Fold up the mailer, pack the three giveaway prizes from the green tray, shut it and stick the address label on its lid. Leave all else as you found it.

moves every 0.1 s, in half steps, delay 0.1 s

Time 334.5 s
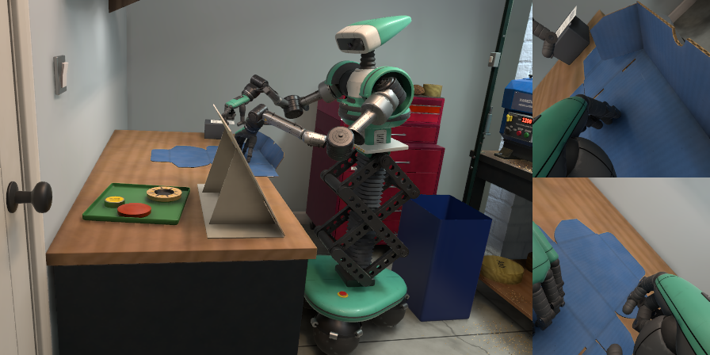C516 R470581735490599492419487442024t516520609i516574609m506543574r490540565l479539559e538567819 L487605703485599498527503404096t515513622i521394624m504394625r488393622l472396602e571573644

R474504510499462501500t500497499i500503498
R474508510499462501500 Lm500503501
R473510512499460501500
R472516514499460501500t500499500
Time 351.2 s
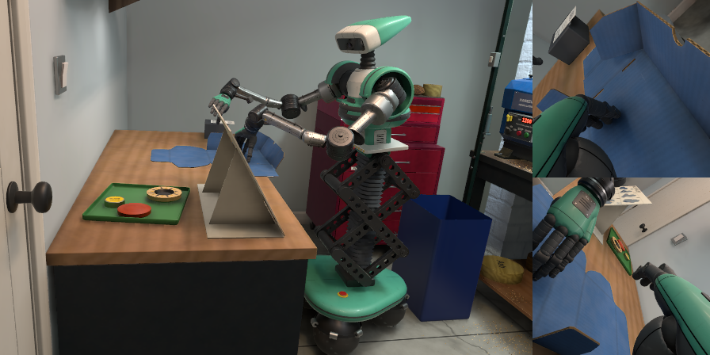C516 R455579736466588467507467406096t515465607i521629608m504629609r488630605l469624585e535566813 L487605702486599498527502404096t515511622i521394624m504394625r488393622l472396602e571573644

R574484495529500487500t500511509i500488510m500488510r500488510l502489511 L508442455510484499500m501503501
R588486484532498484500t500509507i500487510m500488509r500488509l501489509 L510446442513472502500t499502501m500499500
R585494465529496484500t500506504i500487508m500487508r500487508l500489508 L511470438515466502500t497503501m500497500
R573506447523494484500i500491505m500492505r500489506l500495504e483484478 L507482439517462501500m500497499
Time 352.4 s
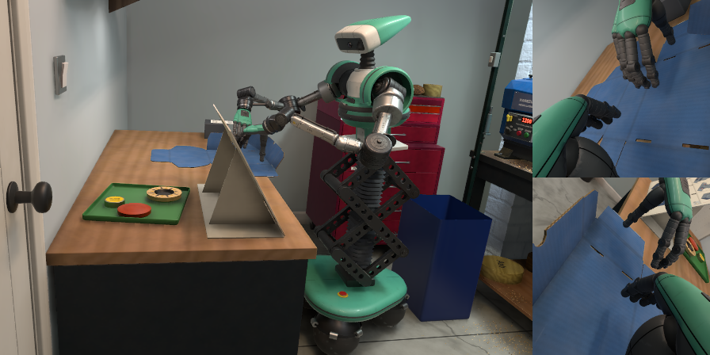C516 R483601719487599496512498401096t515488622i521604624m504606626r488607622l472605602e536569808 L494593671475595516579530446096t515512623i521394624m504393625r487393622l472396602e604572623

R503536500 L536502462514464509500
R500528500t500499500 L537502472514464512500
R500526503t501501501 L537502485512464513500
R498526504499500499500 L538504495509464516500e578536532
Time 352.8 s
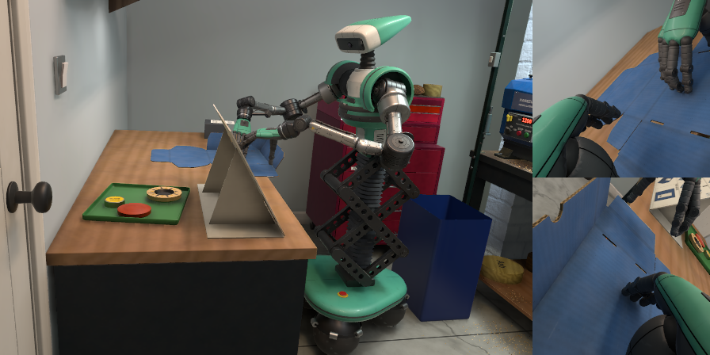C516 R484606718485599496512498401096t513485622i521605624m504606625r488607622l472605602e536571807 L503592663461590517587543475096t515512623i521394624m504393625r487393622l472396602e620572621

Rt502508503i500499501m500498501 L541506500508466517500e581558559
Rt502517504i500494502m500495501 L544506500505466520500
Rt502520505i500492503 L545508508502464520500
Rt502516504i500494502m500496501 L543512515502462517500
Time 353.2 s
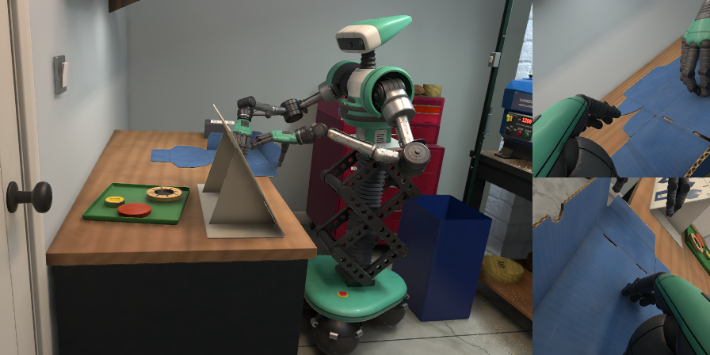C516 R484606718485599496512498401096t513486622i521604625m504607625r488607622l472605602e537571807 L511593664447584511584554495096t515512623i521394624m504393625r487393622l472396602e638585637

Rt502512503i500497501m500497501 L534522531501466513500
Rt502509503i500498501 L519536553500474508500
Rt502507502i501499500m501498501 L506534554498482504500
Rt502506502i501500500 L499518531
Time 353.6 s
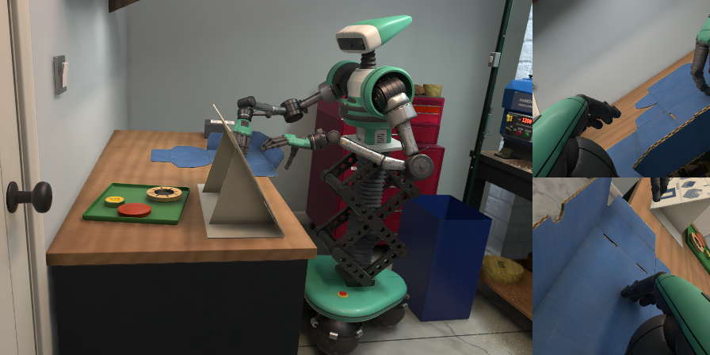C516 R484606718485599496512498401096t513487622i520603625m503606625r488607622l472605602e536571807 L517598671438578500578561513096t515512623i521394624m504393625r488393622l472396602e648595667

Rt502505502i501500500 L497506508
Rt502504501m500499500
Ri500501500
hold
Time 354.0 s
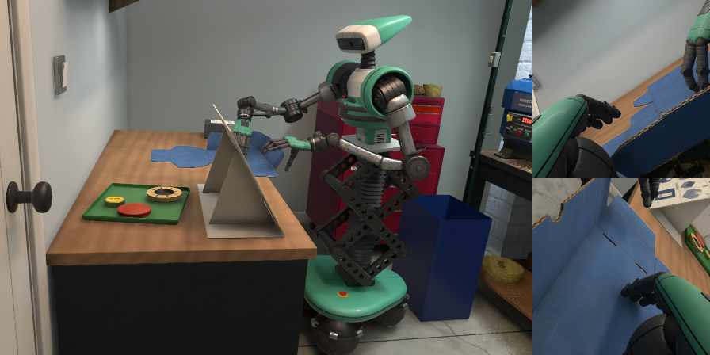C516 R484606718485599495512497401096t513486622i521604625m504606625r488607622l472605602e537571807 L517599673438578498577562514096t515512623i521394624m504393625r487393622l472396602e648595669

R497524506t502503502
L493502501
hold
hold
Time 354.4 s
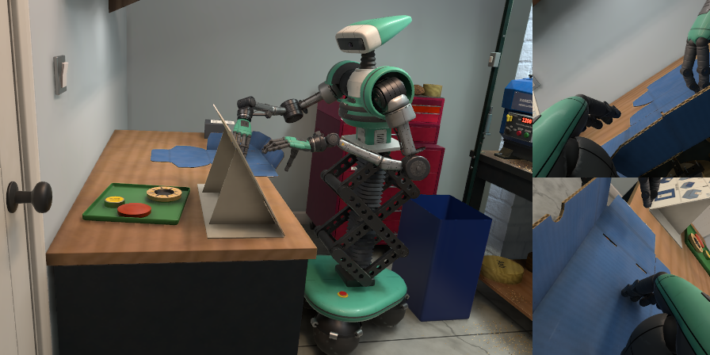C516 R484606718485599496512497401096t513486622i521604625m504606624r488607622l472605602e537571807 L517599674438578498577562514096t515512623i521394624m504393625r488393622l472396602e647596669

hold
L468498494503500497500
L438494486507498493500
Rt502503501 L426486478515500486500
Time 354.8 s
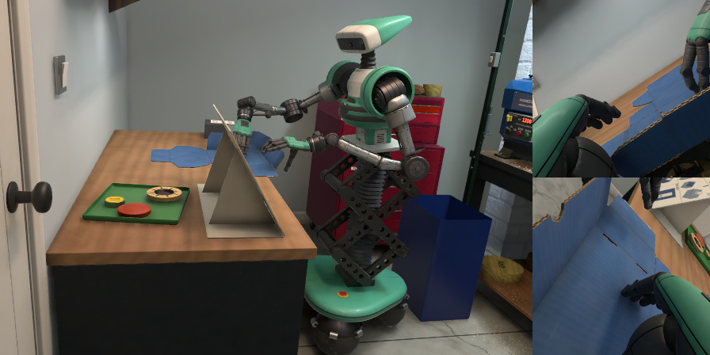C516 R484606718485599496512497401096t513486622i521604625m504606624r488607622l472605602e537571807 L511598672439579499578560516096t515512623i521394624m504393625r487393622l472396602e640598667

L429480478521502481500
L430476488521502478500
L429478505519500480500
L431484528515498478500
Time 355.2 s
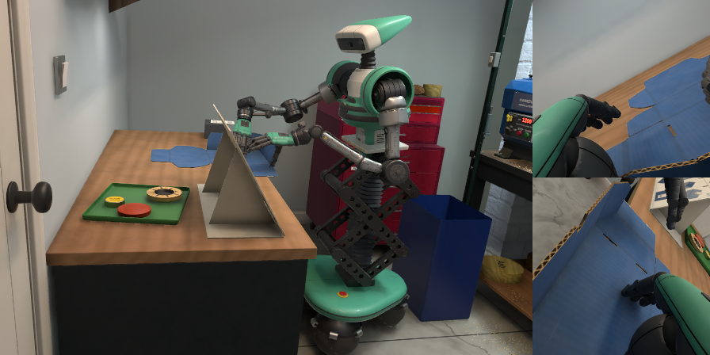C516 R484606718485599495512497401096t513486622i521604625m504606624r488607622l472605602e537571807 L498594671451587511586546523096t515513623i521394624m504393625r487393622l472396602e618600660

L437488544511494476500
L451496559507490472500t501498501e402490517
Rt502505502 L466504566503486470500e409480499
Rt502508503i500499500m500498501 L483512567494486470500t502498501e421474488
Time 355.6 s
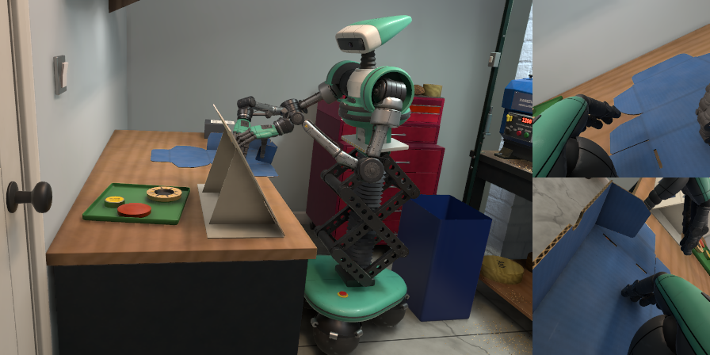C516 R484606718485599496512498401096t513485622i521604625m504606624r488607622l472605602e536571807 L488593682468594514591527531096t514513623i521394624m504393625r487393622l472396602e597598663

Rt502509503i500498501 L497520565487486471500e432474494
Ri500499500 L513524556486486475500t503499500e453482505
Rt502507502m500499501 L523526546487488480500t503500500e471490507
Rt502506502i501500500 L528524534491492484500e485492498
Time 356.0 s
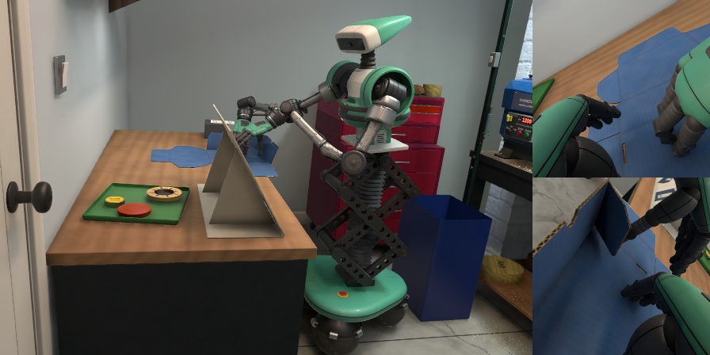C516 R484606718485599496512497401096t513486622i521604625m504607625r488607622l472605602e536571807 L492598693484599503591514538096t515510624i521394624m504393625r487393622l472396602e587594663

Rt502505502 L524518524493494490500t501502499e492494497
Rt502504501 L501494504496496493500t501503499
Rt502508503i500498501m500498501 L476466489
Rt502512503i500496501m500497501 L464444479t500503499e451466482
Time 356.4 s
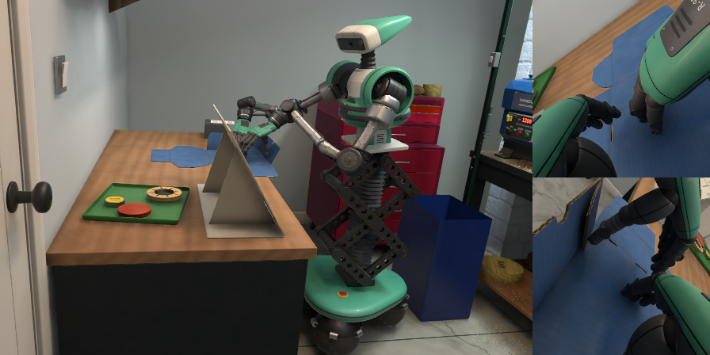C516 R484606718485599495512497401096t513486622i521604625m504606625r488607622l472605602e537571807 L494598695489599499591511541096t517511623i521394624m504393625r488393622l472396602e583592663

Rt502509503i500498501 L467436473e452460471
Rt502506503m500498501 L473432468t499501500e457464477
Rt502505503i500501500 L480436469
Rt502504502 L487460480
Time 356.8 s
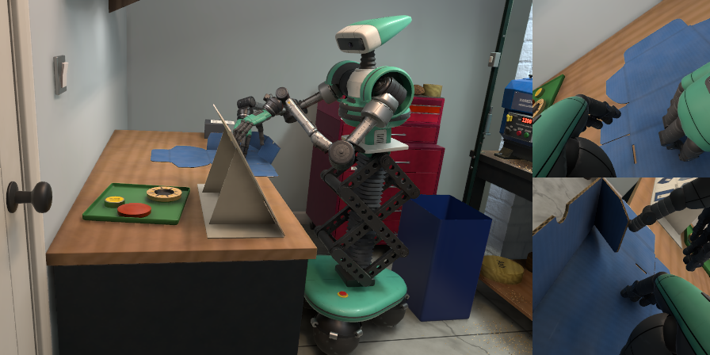C516 R484606718485599495512497401096t513486622i521603625m504606625r488607622l472605602e537571807 L488583689489599499591510541096t516513623i521394624m504393625r487393622l472396602e574585659

Ri500501500 Lt499499500
Rt502504502m500499501 L496500498
Rt502504502
Rt502503501m500499500
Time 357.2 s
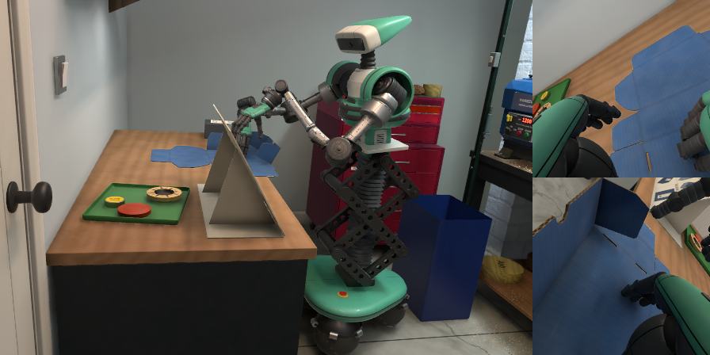C516 R484606718485599495512497401096t513486622i521604625m504606625r488607622l472605602e537571807 L488580688489599499591510541096t515512623i521394624m504393625r487393622l472396602e573584659

L494502500
Li499500500m500510501r500504501
Ri500502500 Li497500500m500535493r500524499l501512505
Li495500500m501555471r501558481l504543504
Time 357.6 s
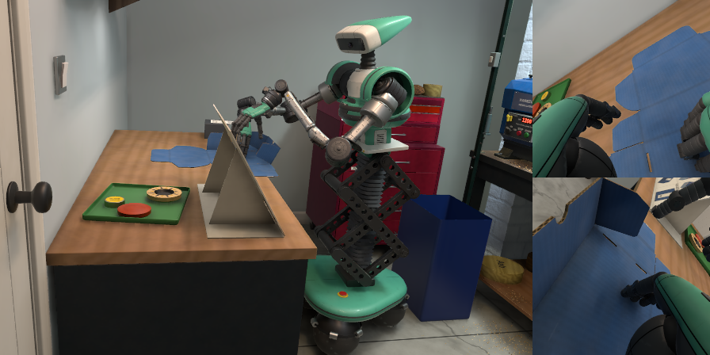C516 R484606718485599496512497401096t513485622i521603625m504606625r488607622l472605602e536571807 L487580688489599499591510541096t515512623i521394624m504399626r488396622l472396602e573584659

Li495500500m502549456r502560455l507563481
Lm503527461r503538450l506550456
Lm502506479r501511464l503522458
Lm500502491r501500486l500501475
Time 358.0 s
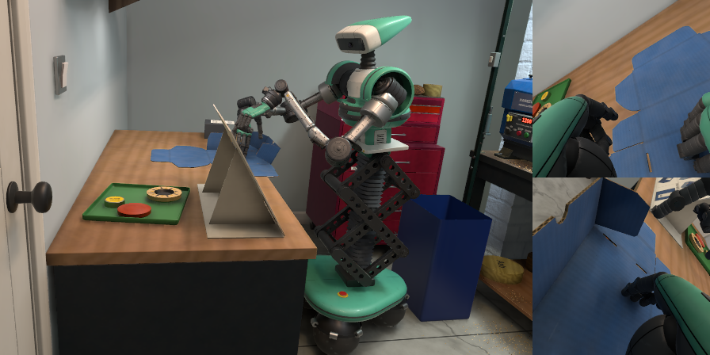C516 R484606718485599496512498401096t513485622i521605624m504606624r488607622l472605602e536571807 L487580688489599499591511541072t515512623i515395624m506456581r490460575l479462575e573584659

Lm500501495r500500495l500499494
Rt502505502 Ll501500498
Rt502510503i500497501m500498501 Lr500500499l501500498
Rt502518505i500493503m500496502 L493502498500510500500t500488502i500511502
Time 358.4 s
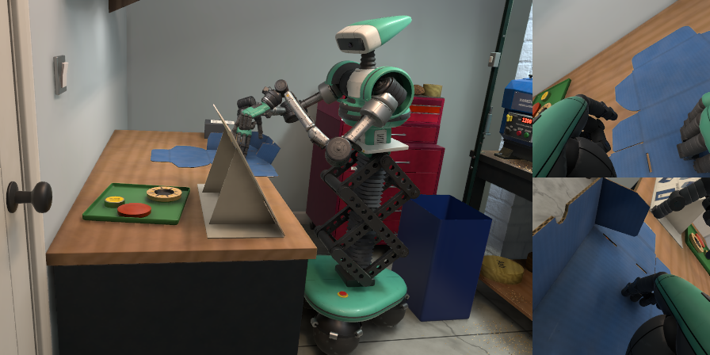C516 R484606718485599496512498401096t513485622i521605624m504606624r488607622l472605602e536571807 L487580688489599499591511541072t515512623i515394624m506457574r490460567l479461562e573584659

Rt502524505i500490503m500494502 L486502494499524501500t500484501i500517500
Rt502517504i500494502m500495501 L482504489499534501500t500484497i500516497l500500499
Rt502512504i500498501m500496501 L481504488499538501500t500488491i500512490
Rt502508502i500501499m500498500 L479504486499540501500t501487484i501511484
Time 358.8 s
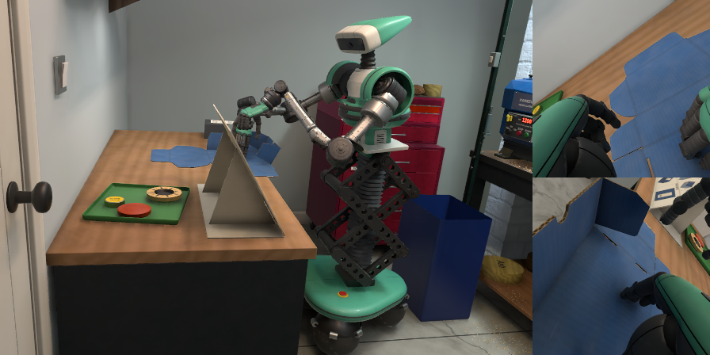C516 R484606719485599496511498401096t513488623i520601626m504605625r488607622l472605602e536571807 L485580686488599500597512521043t515493621i515414621m506457574r490460567l479461560e574583655

Rt502506502i500502499m500499500 L479504486499540501500t501490488i500506491
Rt502505502 L479504484499538501500t500491499i501509496m500500499r500500498l500500499
Rt502505502i501504499m500501501 L479506484499538501500t500499497i500500497m500499500r500500499l501500500
Rt502504502 L481506482499538501500t500494498i501506498m500500499l500500499
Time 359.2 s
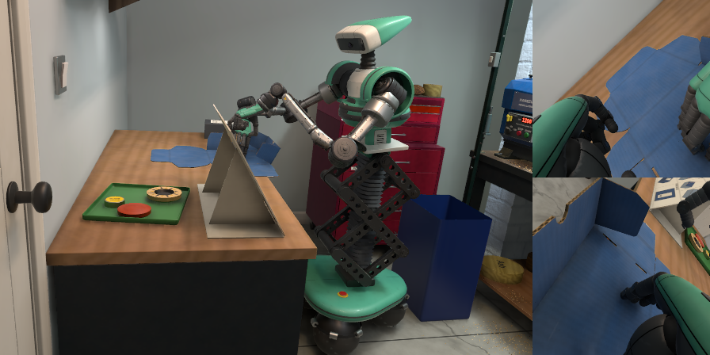C516 R484606718485599496512497401096t513487623i520600626m504604625r488607622l472605602e536571807 L482581683487599502599513493027t516482612i516425610m506457574r490460565l479461559e576582650

Rt502504501 L481506482500540500500t501485493i502514495m500500497r500499498l500500498
Rt502503501i500503499m500501500 L480506481501540501500t502477490i504522489r500500497l500500497
Rt502503501 L478506479501538501500t500507499i499493499m500500502r500500501l500500501
L478508479500538503500m500500502
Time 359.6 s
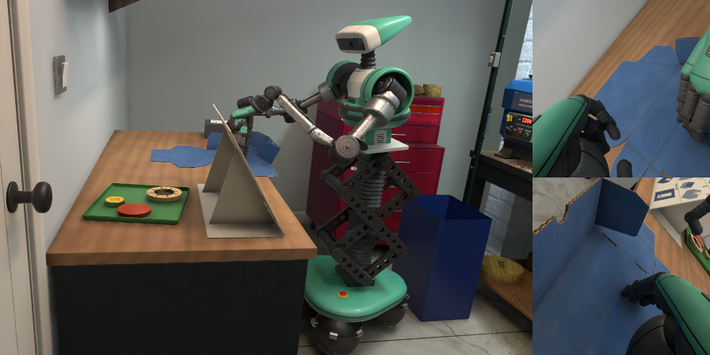C516 R484606718485599495512497401096t513486622i521604625m504604625r488607622l472605602e536571807 L479582680487599505594513468002t517466603i519441602m506457571r490460563l479461557e575579646

L478510479500538503500m500500502l500500502
L480516478501540501500m500500501
Rt502503501 L479520474501540501500
L479528474501538501500
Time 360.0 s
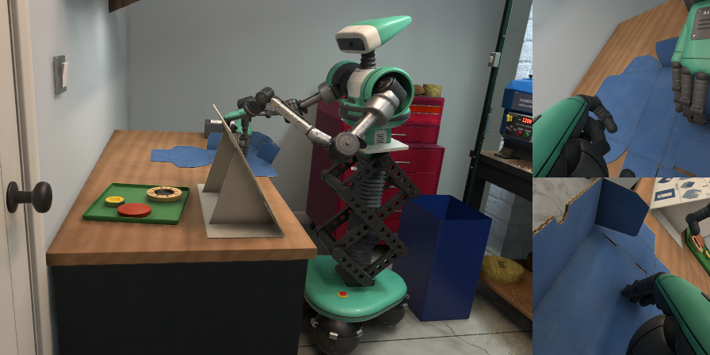C516 R484606718485599496512497401096t513486622i521604625m504604625r488607622l472605602e536571807 L475584675488599509579515441030t516484607i516422607m506457574r490460566l479461559e572575644

L477534472501538501500
L479540471501540501500
L477544469501540501500
L477546466501538501500
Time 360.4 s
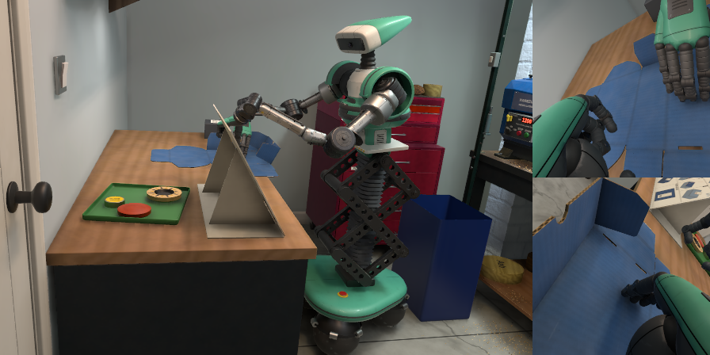C516 R484606718485599496512497401096t513486622i521604625m504604625r488607622l472605602e536571807 L471592669490599513560516422030t516484607i516422607m506457574r490460566l479461559e567570645

L477548466503538500500
L481540474503530500500
L489522488501516501500
hold
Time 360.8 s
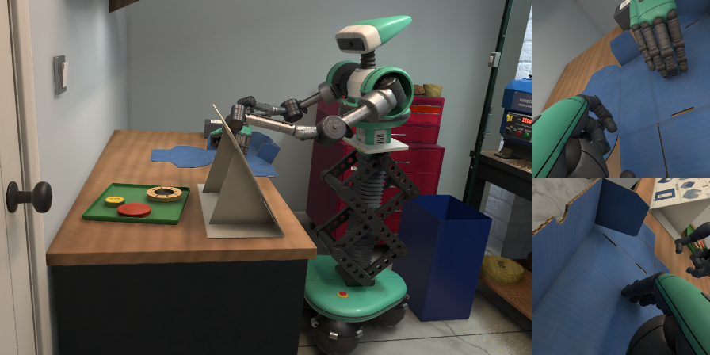C516 R484606718485599496512497401096t513486622i521604625m504604625r488607622l472605602e536571807 L468599664493598517543518412030t516484607i516422607m506457574r490460566l479461559e559561649

hold
hold
L496504498
L496508498
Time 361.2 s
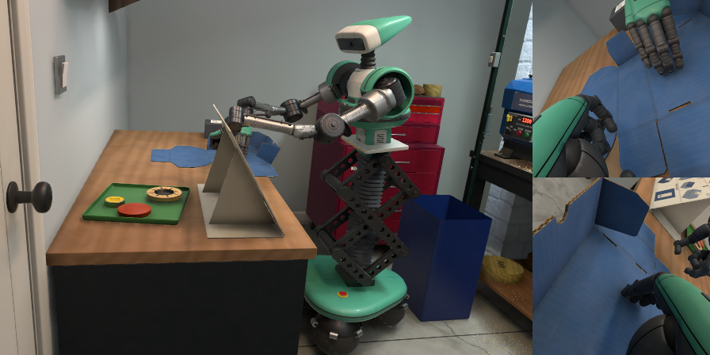C516 R484606718485599496512497401096t513486622i521604625m504604625r488607622l472605602e536571807 L468599664492598516542518411030t516484607i516422607m506457574r490460566l479461559e559562649

L499530499499498499500
L501552499499496499500
L501554501500496500500
L497536506
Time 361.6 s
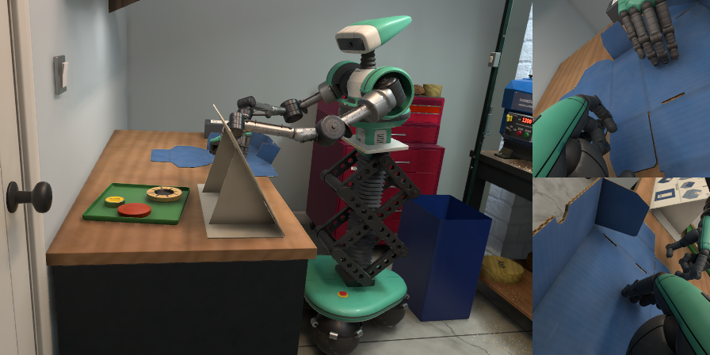C516 R484606718485599496512497401096t513486622i521604625m504604625r488607622l472605602e536571807 L469608664492598516544518412030t516484607i516422607m506457574r490460566l479461559e561565649

L493518510
L493508510
L494504511
L495500513
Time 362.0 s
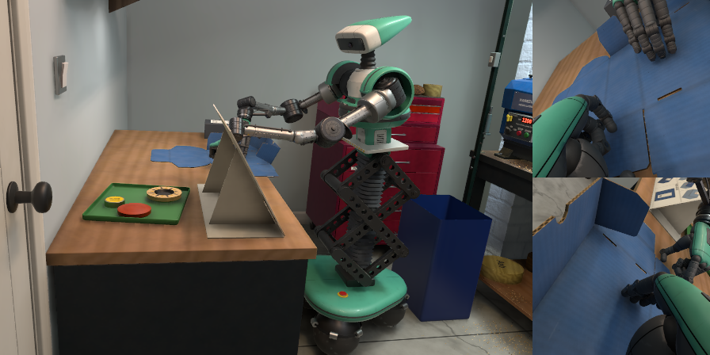C516 R484606718485599496512497401096t513486622i521604625m504604625r488607622l472605602e536571807 L468609666492598515544517412031t515485607i516422607m506457574r490460566l479461559e560565650

L494484511503500500500
L494464511506500500500
L494450514511500503500t502497499
L493450520515500508500
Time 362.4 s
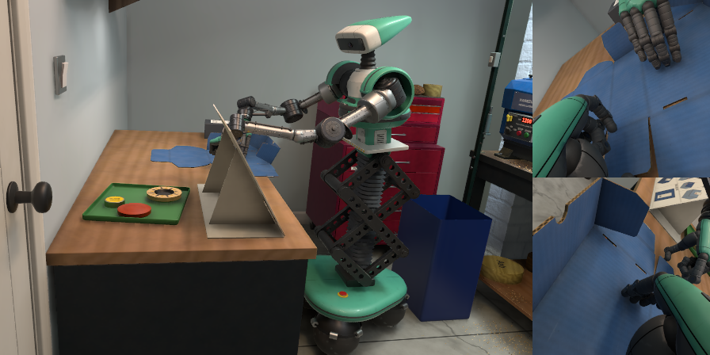C516 R484606718485599495512497401096t513485622i521604625m504604625r488607622l472605602e536571807 L468601667490597520544523413032t515486608i516422607m506457574r490460566l479461559e561565650

L493456525519500509500
L490462531524500511500t501497498
L490468536526500511500t501497499
L488474541526500511500t501498499
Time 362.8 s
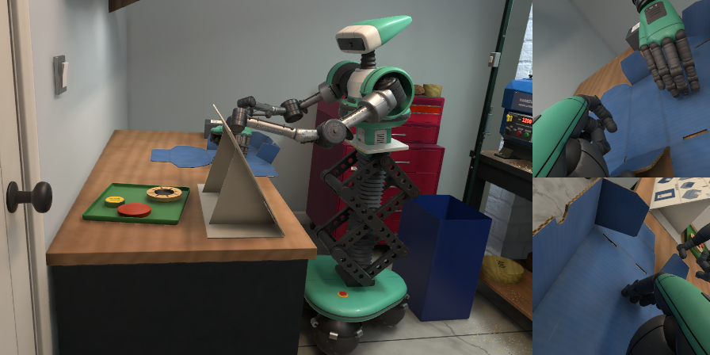C516 R484606718485599495512497401096t513485622i520604625m503604625r488607622l472605602e537571807 L467593672483593533542537417029t516483606i516422607m506457574r490460566l479461559e562567650

L488482546522500509500
L486490550518500511500
L482506560509500513500t500501500
L479522568501500513500t500502500
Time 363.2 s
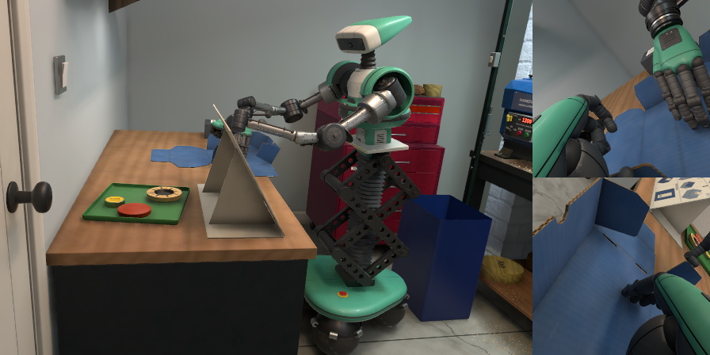C516 R484606718485599496512497401096t513486622i520605625m503604625r488607622l472605602e536571807 L464589683475586544538550422026t517480606i516422607m506457574r490460566l479461559e562571654

L479538568492500512500t500504501
L480544564488500511500t500503501
L482548552486498508500t500503501
L486550538486498508500t499502500
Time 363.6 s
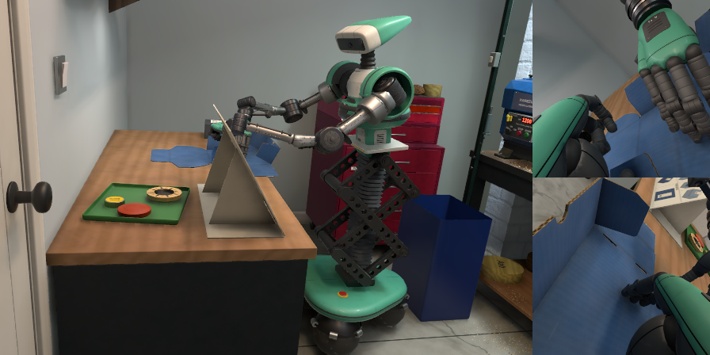C516 R484606718485599496512497401096t513486622i520605625m504604625r488607622l472605602e536571807 L460597696469588537534547418030t517484607i516422607m506457574r490460566l479461559e563575661

L489546526487498507500
L491536517488498505500
L494498497488498508500e509502483
L501464475488496511500
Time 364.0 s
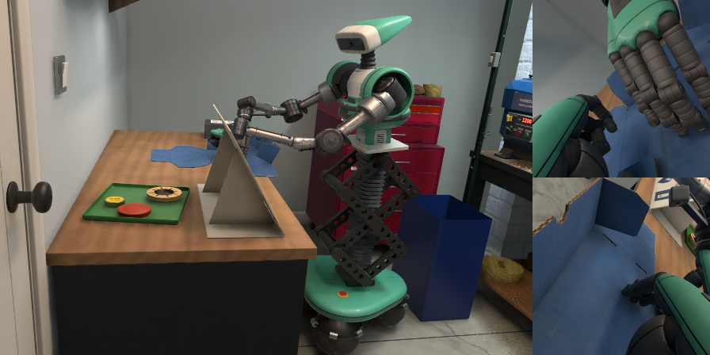C516 R484606718485599496512497401096t513486622i520605625m504604625r488607622l472605602e536571807 L459602699464589528533541415031t516485607i516422607m506457574r490460566l479461559e564576662

L505452452488496511500
L508464441490498509500
L509480430488498508500t500499500
L510496431490498507500
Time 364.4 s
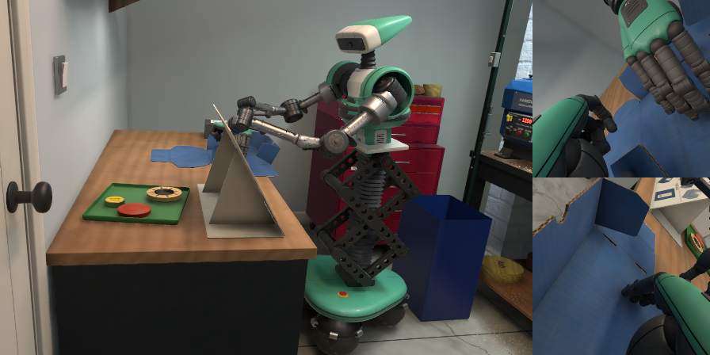C516 R484606718485599496512497401096t513486622i520605625m504604625r488607622l472605602e536571807 L461594687456588520532536412030t516485607i516422607m506457574r490460566l479461559e568577653

L505504455
L499506484499500501500
L496504498
hold
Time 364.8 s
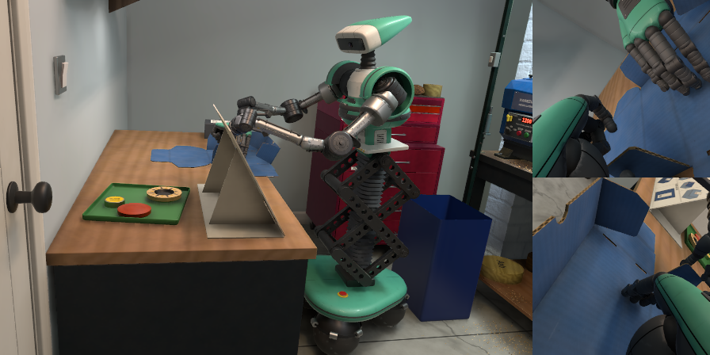C516 R484606718485599496512497401096t513486622i520605625m504604625r488607622l472605602e536571807 L462594681454587517532534412030t516484607i516422607m506457574r490460566l479461559e569577651

hold
hold
hold
L497504500
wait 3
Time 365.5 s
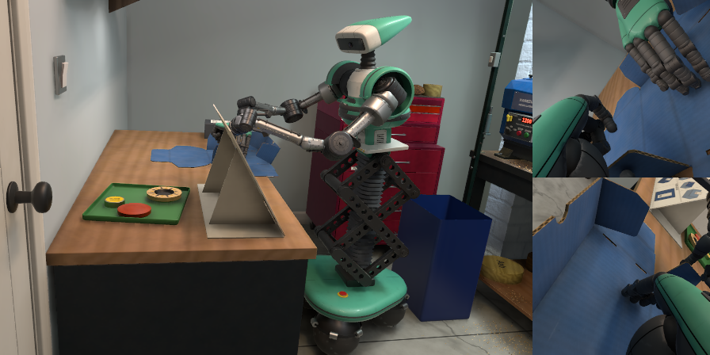C516 R484606718485599496512497401096t513486622i520605625m504604625r488607622l472605602e536571807 L462594681454587517532534412030t516484607i516422607m506457574r490460566l479461559e569577651

L463510504504500502500
L433516507506502503500
L430514507504502502500
L446510503
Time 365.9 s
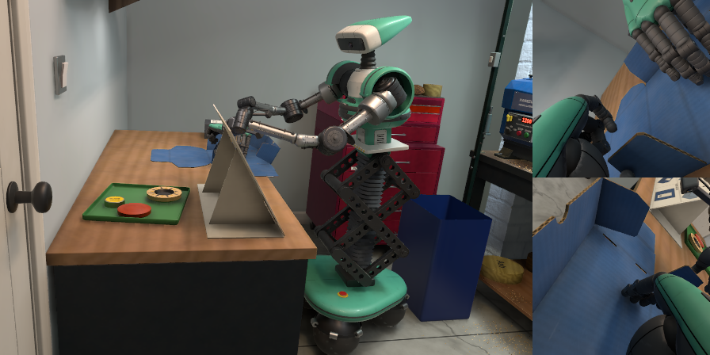C516 R484606718485599496512497401096t513486622i521605625m504604625r488607622l472605602e536571807 L452597682454586520531537412030t516484607i516422607m506457574r490460566l479461559e561571656

L460510507
L471510513
L494502514
L514492512
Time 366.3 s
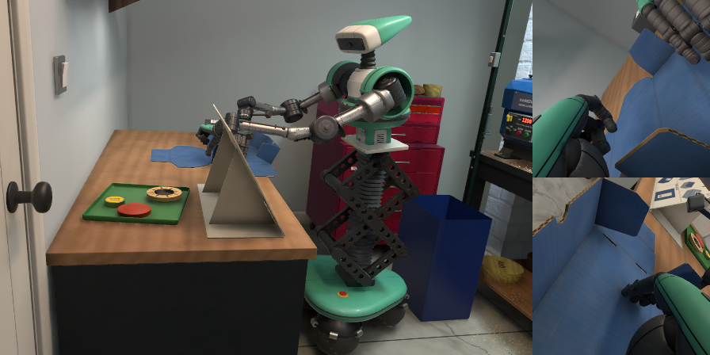C516 R484606718485599496512497401096t513486622i521605625m504604625r488607622l472605602e536571807 L448597684453586520531537412030t516484607i516422607m506457574r490460566l479461559e557565660

L524484508500500503500
L524474508
L524472508
L525474510500500500500e524518478
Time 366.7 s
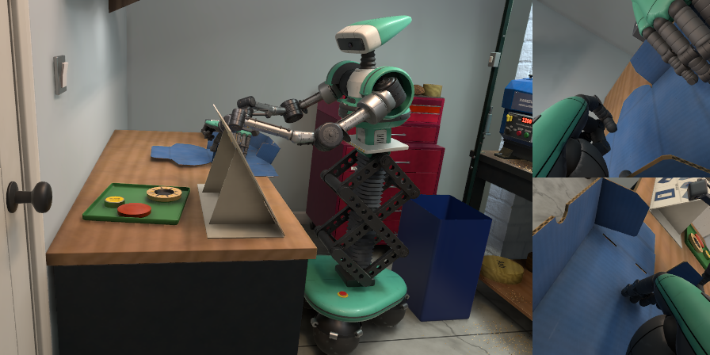C516 R484606718485599496512497401096t513485622i521605625m504604625r488607622l472605602e536571807 L454591686452585520530537412029t514484607i516422607m506457574r490460566l479461559e562572656

L529478508t503501500
L532480508500500500500
L535484509500500500500t505501500
L538490509500498500500
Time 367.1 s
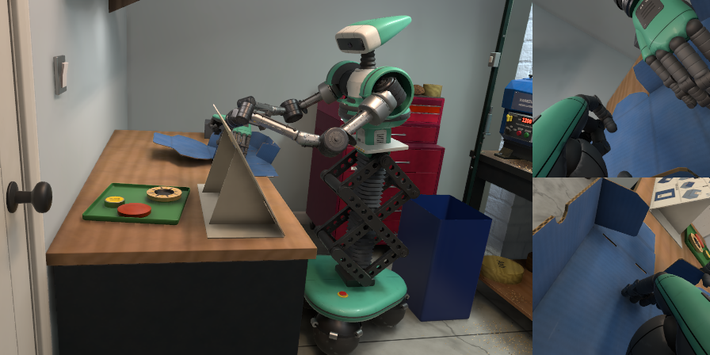C516 R484606718485599496512497401096t513485622i521605625m504604625r488607622l472605602e536571807 L460587687451585520529537412029t512484607i516422607m506457574r490460566l479461559e567575652

L539494510501498501500t506501500
L541498509t507501500
L541502509500500500500t508501500
L539506510500500500500t508502500
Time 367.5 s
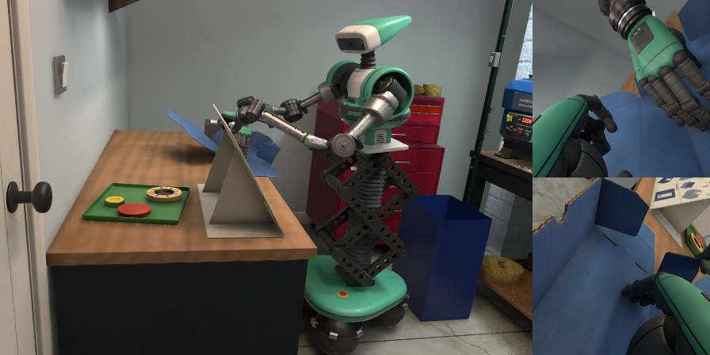C516 R484606718485599496512497401096t513485622i521605625m504604625r488607622l472605602e536571807 L469584690449584519529537412029t515483607i516422607m506457574r490460566l479461559e574580649

L538512509t507502500
L538516509
L536522507501498501500
L535526509t504502500
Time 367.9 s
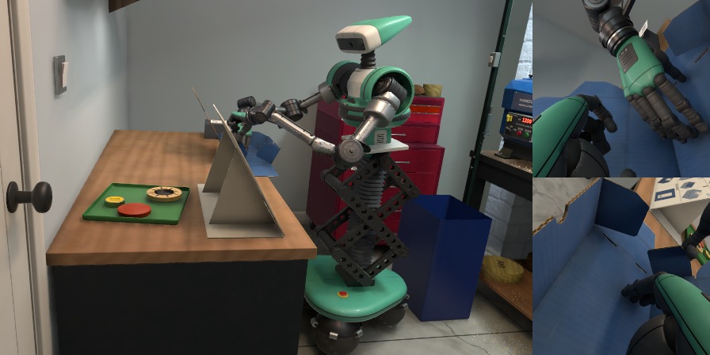C516 R484606718485599495512497401096t513485622i521605625m504604625r488607622l472605602e536571807 L477585692448584519528537412029t518484607i516422607m506457574r490460566l479461559e581584647

L531532507
L527532505t502502500
L514526503t501502500
L500516500501500501500t500502500
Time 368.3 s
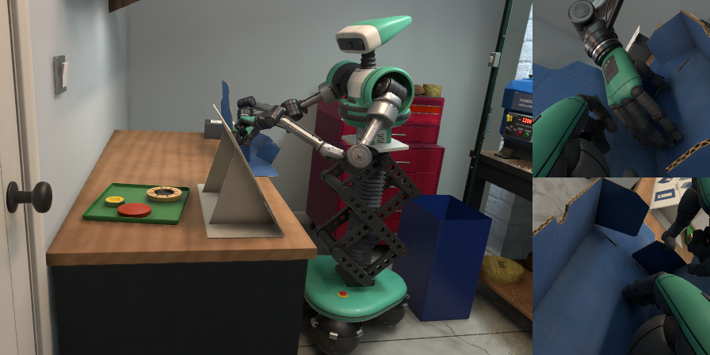C516 R484606718485599496512497401096t513486622i520605625m503605625r488607622l472605602e536571807 L483589693448583518529537412030t520484607i516422607m506457574r490460566l479461559e588587646

Lt499501500
Lt498501500
hold
Lt498501499
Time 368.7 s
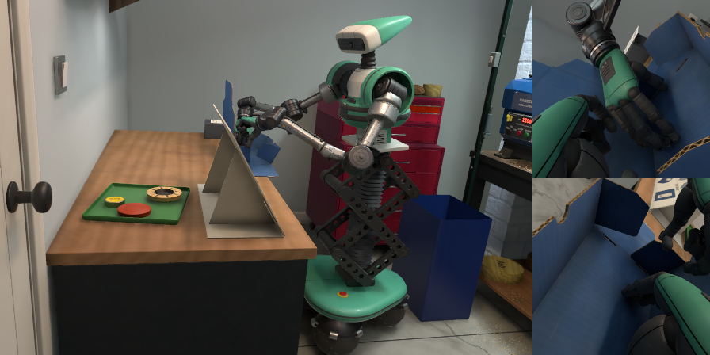C516 R484606718485599496512497401096t512486622i520605625m503605625r488607622l472605602e536571807 L483589693447583518529537412030t518484607i516422607m506457574r490460566l479461559e588587646

R498518504 Lt499501500
R498504504 Lt499501500
R515490505
R552478509
